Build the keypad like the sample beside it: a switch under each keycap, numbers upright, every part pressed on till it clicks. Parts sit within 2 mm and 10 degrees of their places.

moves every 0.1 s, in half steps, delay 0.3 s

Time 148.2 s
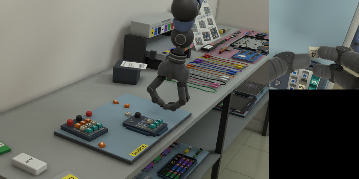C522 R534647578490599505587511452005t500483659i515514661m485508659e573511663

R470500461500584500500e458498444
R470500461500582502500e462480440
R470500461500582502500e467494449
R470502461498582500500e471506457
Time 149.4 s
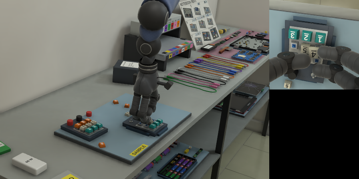C522 R518650557506599510449512415005t500483659i515514661m485508659e553515636

Ri500494496
hold
hold
R500502498500502500500
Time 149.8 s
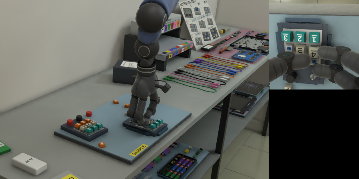C522 R517651557506599509446511416005t500483659i515514661m485508659e553516636

R500504498
R500504498
R500502498
R502504498
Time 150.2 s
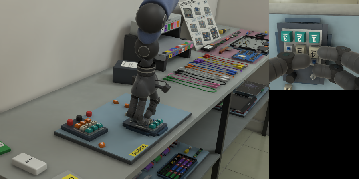C522 R517651557506599509446511417006t500483659i515514661m485508659e553517636

hold
hold
hold
Rt500502499i500497499
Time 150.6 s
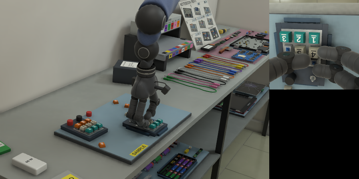C522 R517652557506599509446511417006t500483659i515514661m485508659e553517636

Rt500501500i500499500
Rt500498500i500502500m500502500
Rt500497500i500503500m500503500
Rt500496500i500504500m500505500
Rt500499500i500502500m500507501
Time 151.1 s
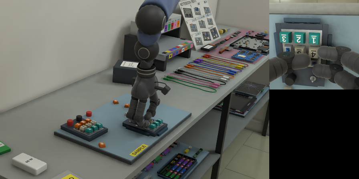C522 R517652557506599509446511417006t500483659i515514661m485508659e553517636

Rt500501499
hold
hold
hold
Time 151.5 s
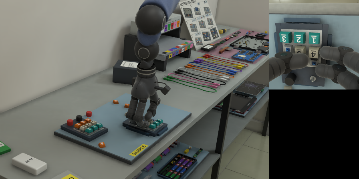C522 R517652557506599509446511417013t500480659i515518661m485515660e553517636

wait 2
R500494498
R500486496
R499486486494500505500
R497492472485500510500
R499504472483500512500
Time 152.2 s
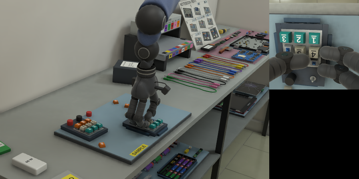C522 R517652557506599509446511417013t500481659i515518661m485516660e553517636

R501512486489500507500
R504522496
R504528502e501520508
R504530502
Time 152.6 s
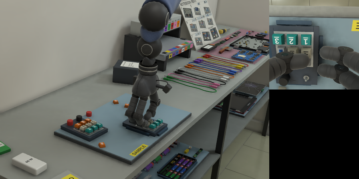C522 R517651552500600501445501416013t500481659i515518661m485516660e555520642

R502526500t500498505
Rt500496507
Rt500495509
Rt500494510
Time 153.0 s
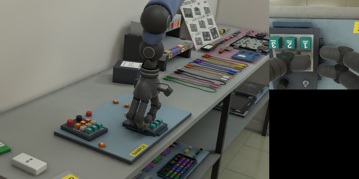C522 R517654554500600500445500416010t500485652i515518661m485516660e556521643

R498504496t500491512i500501499m500502500
R496476500t500489512
R492466515496502502500t500489511m500502500
R484472538t500491507
R476482559494502505500t500502497e538490554
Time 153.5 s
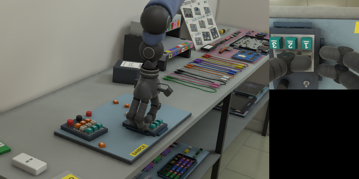C522 R517653553501600500445501416011t500484656i515518660m485517660e556520643

R467488572492502505500t500505494e545496564
R462494580492502505500t500506494e547504565
R460498581492504505500e547508561
R462502576494504505500
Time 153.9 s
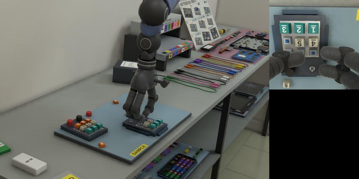C522 R513648563498600497444497417020t500475663i515518660m485519660e563517653

R469506566496502504500
R477518549496502504500
R487534530
R493536513
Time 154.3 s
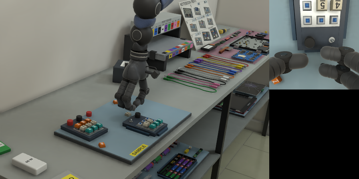C522 R504648579495600492442491419016t500480659i515518660m485519660e572519664

R498520502
R500502498
hold
hold
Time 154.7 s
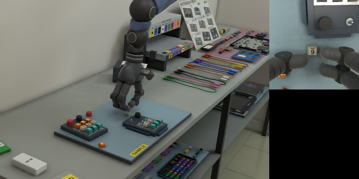C522 R501655585494599490442489419016t500480659i515518660m485519660e573524667

R500508500
R500516500
R500516498
R500508498
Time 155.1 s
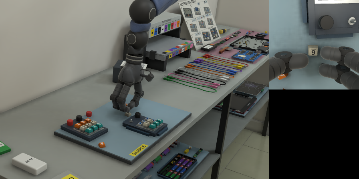C522 R502655585494599490442489419016t500480659i515518660m485519660e573524667

hold
hold
hold
Rt500504499i500495500m500495500
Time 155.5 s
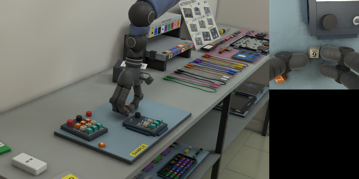C522 R501658585494599491442489419016t500480659i515518660m485519660e573526667

hold
R502500498t500504500m500495500
Rt500504500i500495500m500495500
Rt500499500i500499500m500495500
R500498496t500498500m500495500
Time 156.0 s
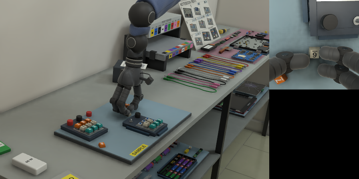C522 R501658585494599491442489419009t500483658i515515660m485515660e573526667

Ri500500499m500495500e498500498
Rt500503499i500498499m500500499
Rt500505498i500496499m500500499
R502498498t500504500i500497500m500499500
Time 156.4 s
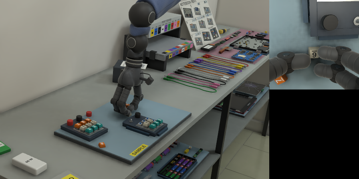C522 R501658585494599490442489419007t500482659i515514660m485509660e573526667

Rt500502499i500498499m500498500
Rt500503498i500497498m500497499
Ri500496498
Rt500504498i500495498m500497499
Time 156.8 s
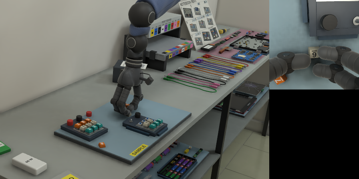C522 R501658585494599490442489419005t500483659i515514661m485508660e573525667

hold
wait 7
R502480496
R505444493
R526432477e513458505
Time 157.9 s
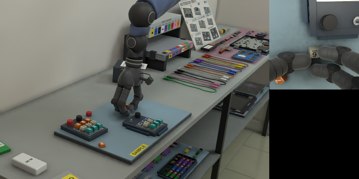C522 R501658585494599490442489419003t500484659i515515660m485504658e573526667

R563454449500496500500e506472499
R589484426500494500500e497490494
R596502420500494500500e491502491
R578510434500494500500e487512487
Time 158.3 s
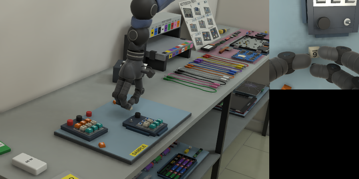C522 R505649582493599491442488419003t500484659i515515661m485504658e574519667

R546512461
R518510484
R507506493
Rt500504498i500494497
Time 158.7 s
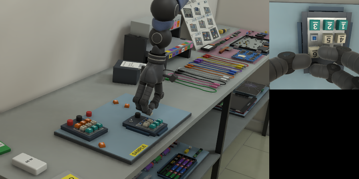C522 R522649569493599491446488417003t500484659i515515661m485504658e572519665

hold
hold
R500498498500502498500
R500502498500506500500
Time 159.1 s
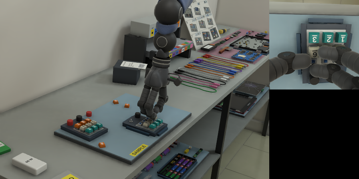C522 R524651568493599490446488417003t500484659i515515661m485504658e572520665

R500504498500508500500
R500506498
R500504498
R500504498
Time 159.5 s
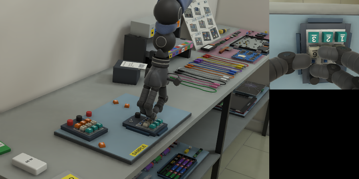C522 R524651568493599490444488418003t500484659i515515661m485504658e572521665

hold
hold
hold
R502498498t500502499i500497498
